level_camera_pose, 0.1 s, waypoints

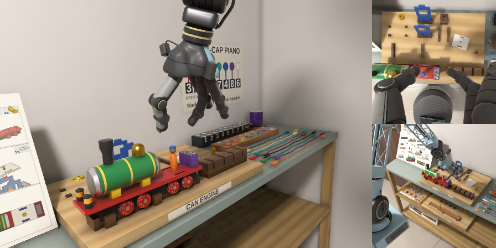R -22 97 570, -26 93 26, 75 2 66, 66, tips 0 -46 176, 30 125 157, 0 43 178, -30 124 157. Camera 280, -1 19 98, 100 6 0
R495524393474593526575502566066t500500500i500500500m500500500r500500500

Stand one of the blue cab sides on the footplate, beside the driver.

R486526397481596519574501567067
